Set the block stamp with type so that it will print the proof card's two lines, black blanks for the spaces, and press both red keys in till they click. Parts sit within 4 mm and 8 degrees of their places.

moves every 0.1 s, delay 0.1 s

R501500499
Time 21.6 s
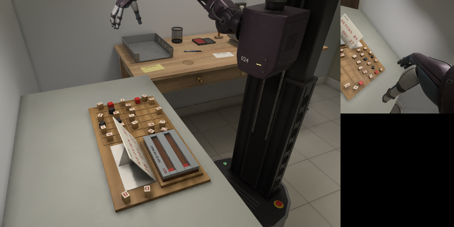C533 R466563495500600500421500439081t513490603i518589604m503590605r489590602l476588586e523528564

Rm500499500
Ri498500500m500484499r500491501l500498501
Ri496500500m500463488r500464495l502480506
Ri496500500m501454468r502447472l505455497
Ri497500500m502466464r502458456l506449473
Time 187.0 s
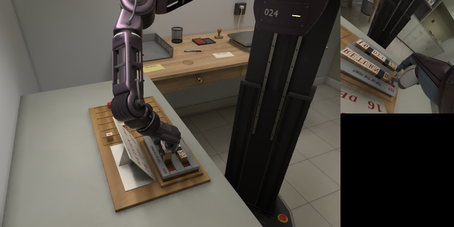C533 R504622385500600500594499534007t513526605i514553605m506538553r491535547l482535543e486535422

hold
hold
hold
hold
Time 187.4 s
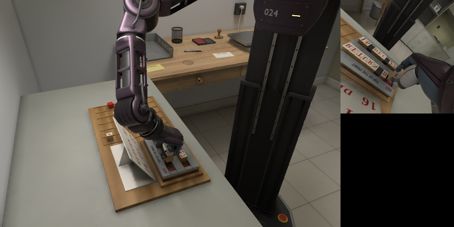C533 R504623384500600500593500538007t514526605i514553605m506538553r491536547l482535543e487535421

hold
R502499501
hold
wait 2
R501506501
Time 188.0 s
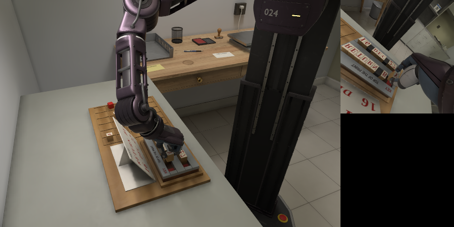C533 R505623385500600500593500537007t514526605i514553605m506538553r491536547l482535543e487535422

R500513500
R501517501
R501515501
R500511503
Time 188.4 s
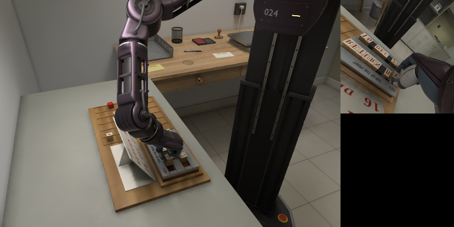C533 R504628385500600500593500537007t514526605i514553605m506538553r491536547l482535543e489539420

R499506503499501500500
hold
hold
hold
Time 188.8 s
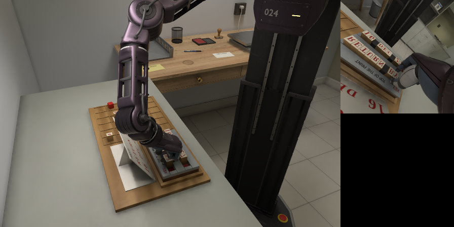C533 R504630386500600500593500537007t514526605i514553605m506538553r491536547l482535543e489541421

R501500500t502513496i501487496
Rt500504499i500495499
Rt500499500i500501500
Rt500497500i501503500
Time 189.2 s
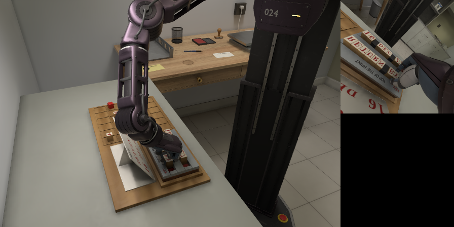C533 R504630386500600500593500537009t513525605i513555606m506538552r491536547l482535543e489541421

R501498500t500495500i501505500
R501495500t500494500i500505500m500499504r500500501l500500502
R501488501t499496500i499502500m500498506r500498505l500499503
R501482503m500499507r500499504l500500504
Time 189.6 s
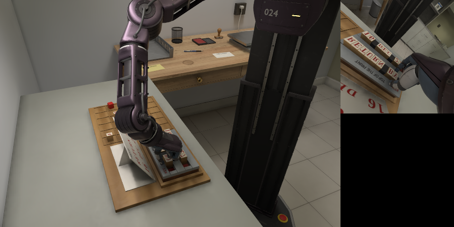C533 R504628386500600500593500537016t513520605i513560606m506537556r492535549l482534545e489539422

R497484513m500500505l500499504
R492489527m500500504r500500502l500500502
R485495546l500500501
R481498560r500500502l500500501
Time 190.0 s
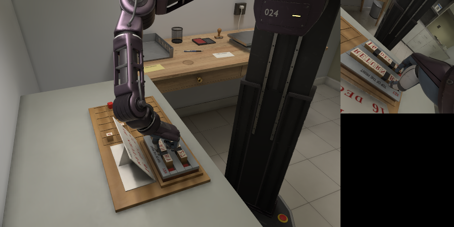C533 R501624395500600499593500537016t513519605i513559606m506536562r492534553l482534548e482533431

R478500567
R477499568501499500500r500500502
R478499567e491496558
R478499568e495496559
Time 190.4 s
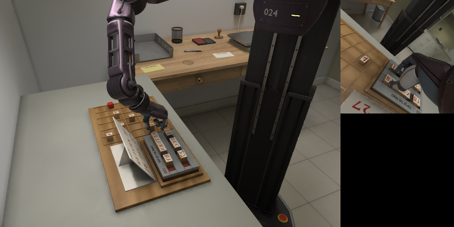C533 R492624421500600500593500537016t513519605i513559606m506536562r492534555l481534549e476530452

R478500568r500499501e499495556
R477500568
R478500568
R477499567l501499501
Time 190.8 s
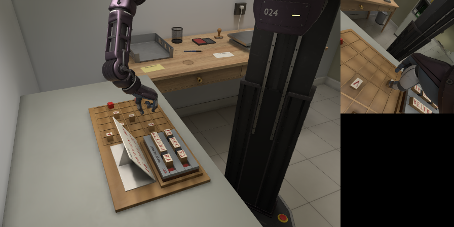C533 R483624448500600500593500537016t513519605i513559606m506536562r492534556l481534549e477527473

R478499567
R478500565500499500500
R480504559
R483508549
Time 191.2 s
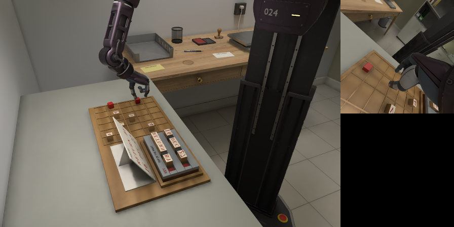C533 R474624474501600499593500538016t513519605i513559606m506536562r492533556l482533550e480525485

R489507532
R494504517
R499501506
hold
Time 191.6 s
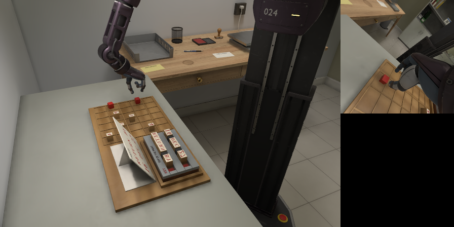C533 R471626483500600499592500538016t513519605i513559606m506536562r492533556l482533550e481526486

hold
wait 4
R500500498
hold
hold
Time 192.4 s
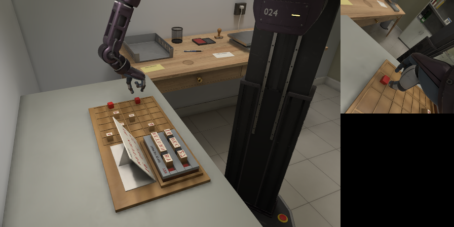C533 R471627483500600500592500538016t513519605i513559606m506536562r492533556l482533550e481526486

hold
R501506501501500500500
R501514502
R500519501
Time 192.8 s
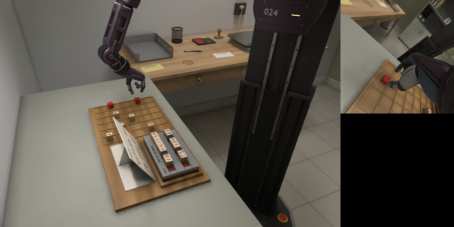C533 R471629483500600500592499538016t513519605i513559606m506536562r492533556l482533550e480528484

R500518501
R500514500
R501509500t500506500i500494500
R501505499
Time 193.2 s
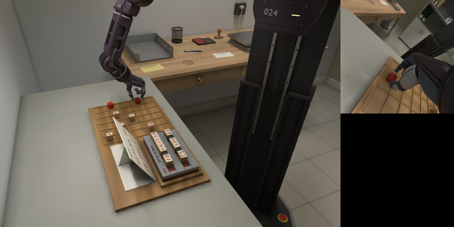C533 R471635484500600500593499538014t513520605i513558606m506536562r492533556l482533550e480533480

R501502500t500506500i500494500
Rt500505500i500496500
Rt501507498i501492498r500500499
Rt501513496i502486495m500500498r500500498l500500498
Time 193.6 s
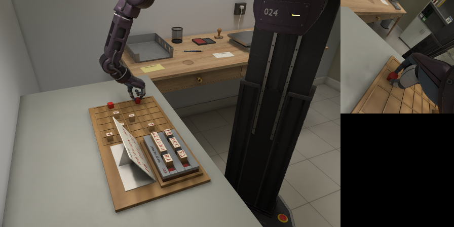C533 R471636484500600500592500538008t513525605i513553606m506536562r492533556l482533550e480534480

Rt502515495i503485494m500500497r500500497
Ri502486495l501500498
R501497499t502517494i503484494m500500497r500500498l501501498
R501492499m500500497r500500498
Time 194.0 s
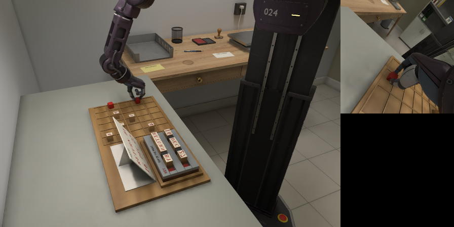C533 R471636484500600500592500538006t513525605i513552605m506536559r492533553l483533547e480534480

R501485499r500500498l500500498
R501477500m500500497r500500498l500500498
R504472494
R509471483i501483493m500500497r500500498l500500498
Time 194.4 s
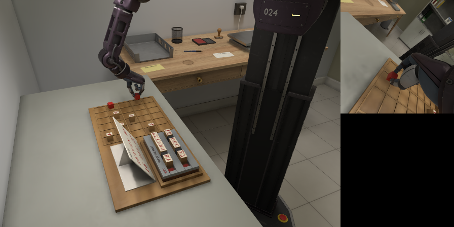C533 R471628483500600500592500538006t513526604i515552605m506536555r492533550l482534545e480527485

R517477466
R524485452
R528493442t502517494i503484494m500501499r500501499l500501499
R529497438
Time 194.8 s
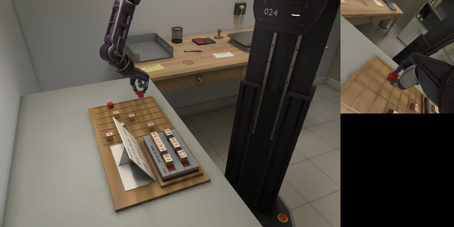C533 R479621467500600501592500538007t513525604i513552605m506537553r492533549l482534543e480524486

R530499438
R530500439
R530500440m500501500r500501499l500501500
R530500439e495510457
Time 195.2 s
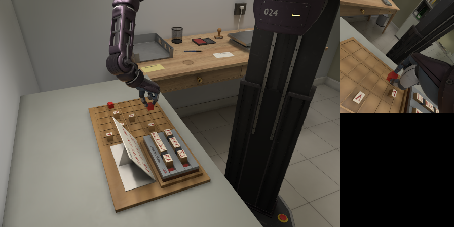C533 R490621443500600501592500538007t513525604i514552605m506538553r492534548l482535543e477528473

R530499439e497509454
R530499439e500509451
R530500439r499501499
R529500440499501500500
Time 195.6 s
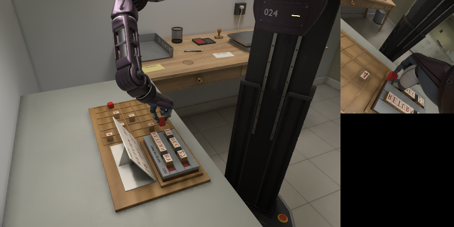C533 R501621419500600501592500538007t513525604i514552605m506538553r492535547l482535543e477532453

R530500440
R530499440
R529500443
R525501450
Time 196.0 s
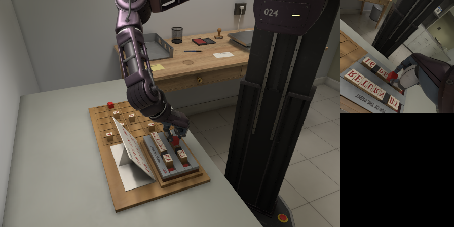C533 R512621395500600501593500537007t513526604i514552605m506538553r491536547l482535543e482537434

R519502463
R512502478t503517494
R505501491
R502500498
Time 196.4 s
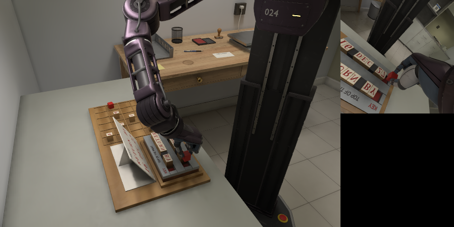C533 R517622384500600501593500537007t513526604i514552605m506538553r491536547l482535543e487539425

hold
hold
R501500500
R501501500
R501505500500501500500
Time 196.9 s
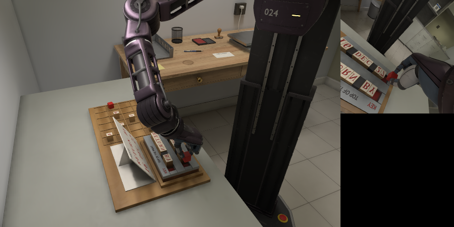C533 R517622384500600500593500537007t514526604i514552605m506538553r491536547l482535543e487540424

R502510501500503500500
R501511502
R501509503
R501506501
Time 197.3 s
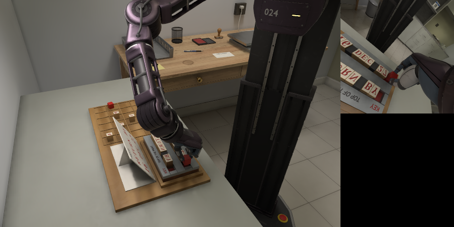C533 R517626385500600500594499535007t514526604i514552605m506538553r491536547l482535543e488542425

R501504501
R501503500
R501502500
R502502500
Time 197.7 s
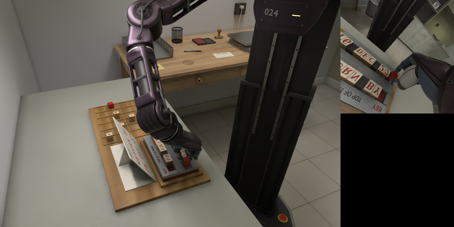C533 R517628385500600500594500535007t514526604i514552605m506538553r491536547l482535543e489543424

R501502500
R501502500
hold
hold
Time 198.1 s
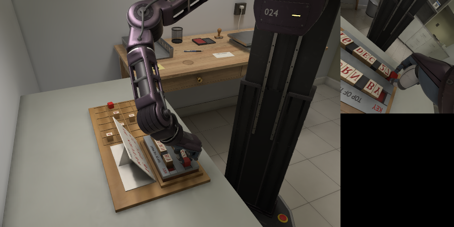C533 R517628385500600500594500535007t514526604i514552605m506538553r491536547l482535543e489543424

R501503500t504525490i503476489
R501505501500500501500t505529486i505472485
R501507501t505531486i505471485
R501510501
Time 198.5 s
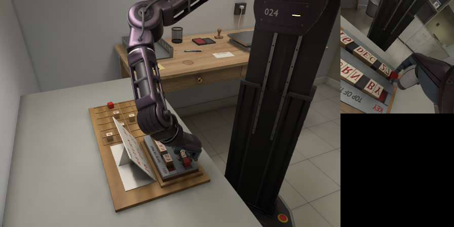C533 R517629385500600500594500535007t514526604i513551605m506538553r491536547l482535543e489544424

R501512500
R501513500
R501510500t503531486i506471485
hold
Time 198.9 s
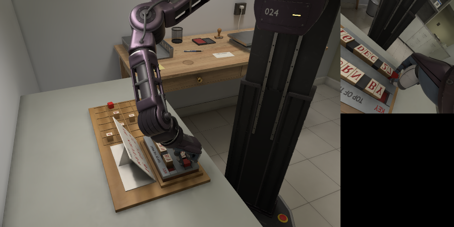C533 R517631385500600500594500535007t514526604i513551605m506538553r491536547l482535543e490545424

R500509500500500500500
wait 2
R501506500t501517494i503484494
R501504499t501500500i500499500
R501502499t500498500i500502500
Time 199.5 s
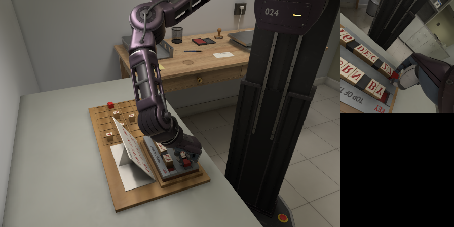C533 R517631385500600500594500535007t513525604i514551605m506538553r491536547l482535543e490545424

R500499500t500496500i499504500
R500499500t499495500i499506500m500500502r500500501l500500501
R501498500t499495500i499507500m500499505r500498505l500498504
R502497500t499498500i500503500m500500505l500499503
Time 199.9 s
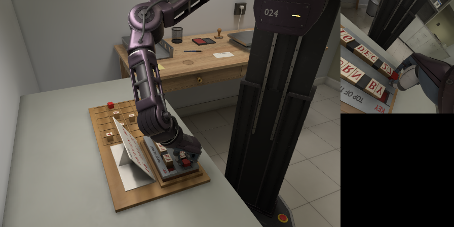C533 R517630385500600500594500535015t513520604i513557605m506538554r491536548l481535544e490545424

R502494500m499500505r501498503l501498504
R501488500m499499504r500500504l501499503
R499483502500499500500m500499503
R492484510500494500500m500499503
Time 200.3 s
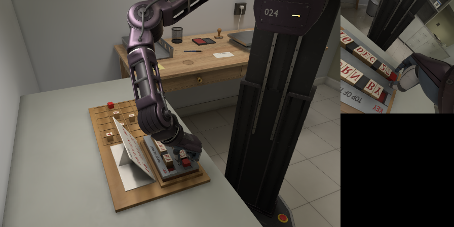C533 R517627385500600500594500535017t513519604i513559605m505537560r492533553l482533548e488542425

R484490522500487500500m500500502r500500501l500500501
R471496537500479500500r500500501
R462499549500472500500e486488522
R458500554500469500500
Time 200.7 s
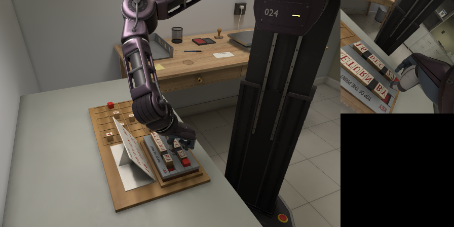C533 R509624395500600499585500553016t512519604i513559605m505536562r491534555l482533550e483538432

R456499555501467500500
R456499555501467500500
R456499555501467501500
R456500556500467501500
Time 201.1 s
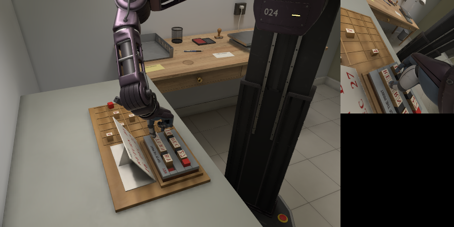C533 R491624416500600499554500584016t512519604i513559605m505536562r491534555l482533550e478533443

R457500556500468501500
R456500555501468500500e493485534
R456499555501467501500
R456499555500467501500
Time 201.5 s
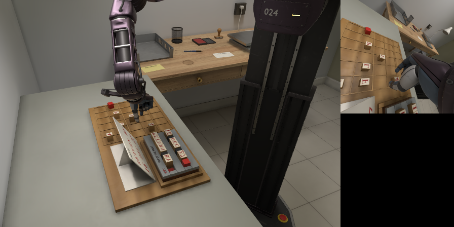C533 R474624438501600499514501599016t512519604i513559605m505536562r491534555l482533550e475528457

R457499555500467500500
R456500555500468500500e505495551
R457501554500468501500e510499555
R461504549500471501500e511502546
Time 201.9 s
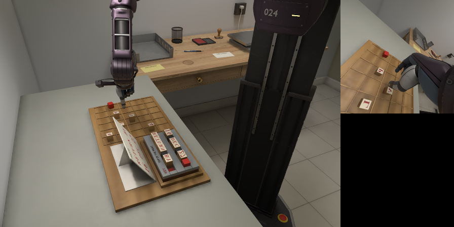C533 R457624460501600499471501596016t512519604i513559605m505536562r491534555l482533550e477525476

R467507542501475501500
R477507527500483501500
R488504514500491501500
R496501505
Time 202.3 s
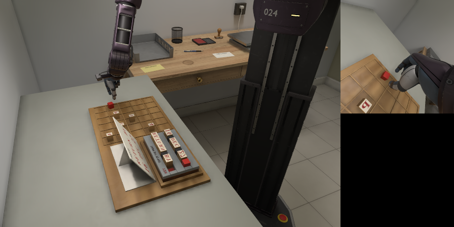C533 R446626474501600500444501583016t512519604i513559605m505536562r491534555l482533550e480525484

R499500501
hold
hold
hold
R500507498
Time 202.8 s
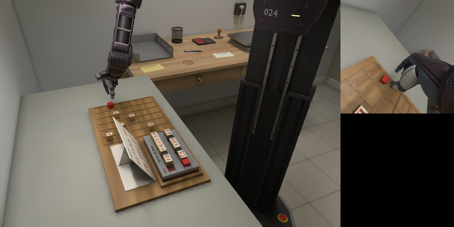C533 R445627475501600500443501582016t512519604i513559605m505536562r491534555l482533550e480525484

R499514497500500501500
R499519496
R499518497
R500515498
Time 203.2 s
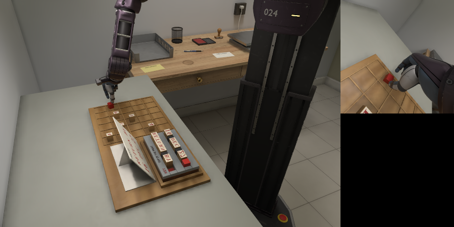C533 R444633474500600500443500582016t512519604i513559605m505536562r491534555l482533550e479530479

R501510499t500505500i500495500
R501505500i500491500
R501502500i500496500
Rt500504500i500496500
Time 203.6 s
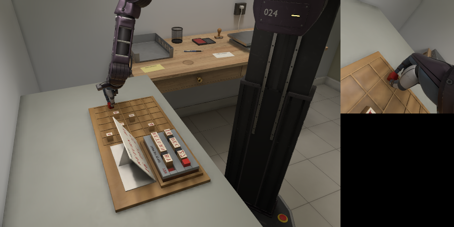C533 R444636474500600500443500582010t513523604i513554605m505536562r491534555l482533550e479532477

Rt500503499i500497499
Rt501509498i502489497m500500498r500500498l501500499
Rt502515495i503483494m500500497l501500498
Rt502516495r500500497
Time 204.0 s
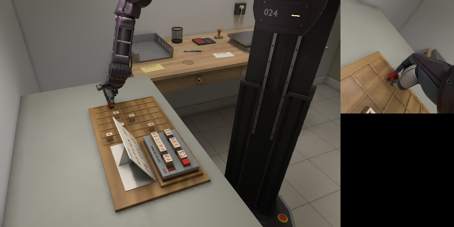C533 R444636474500600500443500582008t513524604i513552605m505537561r492534554l482533549e479532477

R501497500t502518494i503484494m500500497l501500498
R501492499r500500498l500500498
R501485499i502483494m500500497r500500498l500500498
R501476499r500500498l500500498
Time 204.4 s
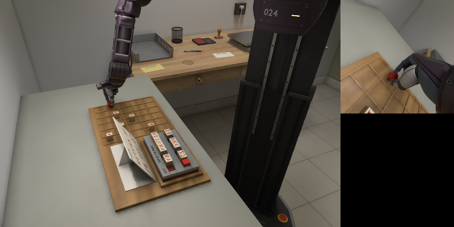C533 R444634474500600500443500582007t513525604i515552605m505537557r492534551l482533546e479530479

R505472495500503500500
R512471484500508500500m500500498r500500498l500501498
R522478468500517500500
R530486454500525500500
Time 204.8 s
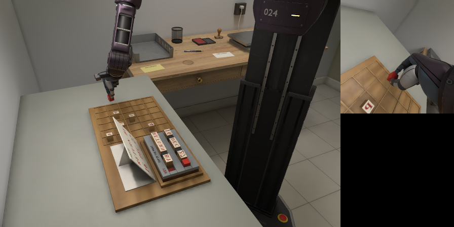C533 R448623469500600499452500588007t513525604i513552605m505537555r492533549l482534544e479525483

R537494444500530500500m500501498r500501499l500501499
R540498441501531499500e492510450
R541500441501532499500e494505443
R539500442500532500500e497502440
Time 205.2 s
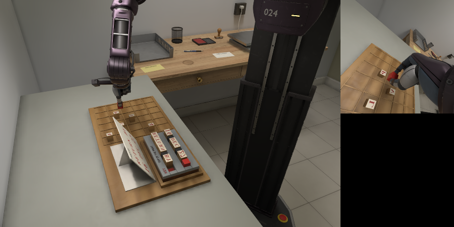C533 R462622447500600500491500600007t513525604i513552605m505538553r492534548l482535543e476528465

R540500442500532500500r500501499e501501441
R540500442500532500500e505504446
R540500441500533500500e508505450
R540500442500533500500e511507456
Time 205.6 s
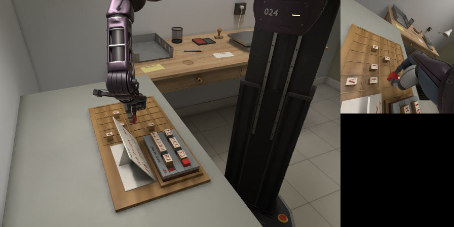C533 R477622424500600501534500594007t513525604i513552605m505538553r492535547l482535543e477529444

R539500442499532500500
R540499443499531500500
R540500443499532500500
R540500443500532500500
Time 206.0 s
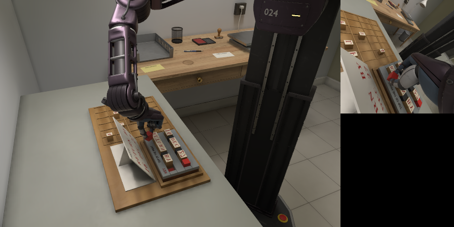C533 R492622401499600501570500572007t513525604i513552605m505538553r492535547l482535543e482534430

R537501446499530500500
R533502453499526500500
R525502464499520500500
R516502478499513500500
